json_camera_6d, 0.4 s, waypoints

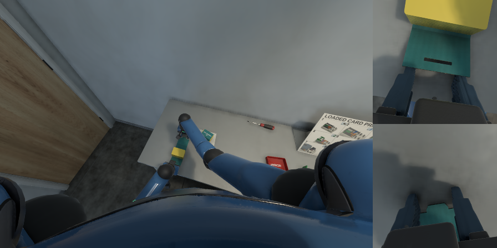R -11 92 971, 0 54 84, 96 25 -16, 44. L -81 281 840, 11 19 98, 96 25 -15, 50. Base. Camera 878, 0 -54 -84
{"right": {"position": [-0.011, 0.092, 0.971], "rotation": [0.295, -0.803, 0.517, 0.956, 0.248, -0.160], "gripper": 0.044}, "left": {"position": [-0.081, 0.281, 0.840], "rotation": [0.269, -0.950, 0.155, 0.957, 0.246, -0.152], "gripper": 0.050}, "base": [0.000, 0.000, 0.000]}

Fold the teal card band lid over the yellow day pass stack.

{"right": {"position": [-0.011, 0.092, 0.971], "rotation": [0.284, -0.807, 0.518, 0.959, 0.240, -0.152], "gripper": 0.027}, "left": {"position": [-0.082, 0.281, 0.841], "rotation": [0.270, -0.950, 0.159, 0.957, 0.246, -0.153], "gripper": 0.050}, "base": [0.000, 0.000, 0.001]}
